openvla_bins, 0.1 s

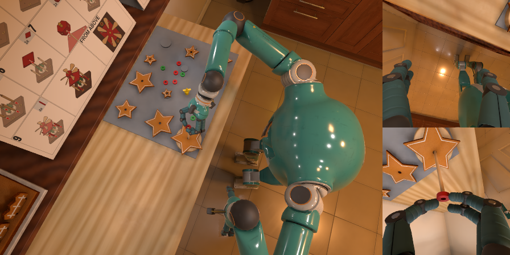R -14 7 895, -37 68 63, 62 69 -39, 15, tips 0 -21 130, 12 12 131, -12 9 131. L 127 290 780, -2 31 95, 10 -94 31, 126, tips 0 75 145, 12 -74 147, -12 -74 147. Base. Camera 1058, 2 -31 -95

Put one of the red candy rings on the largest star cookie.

128 129 133 128 128 128 25 128 128 128 128 128 128 128 128 128 128 128 128 128 128 128 255 128 128 128 128 128 128 128 128 128 128 128 128
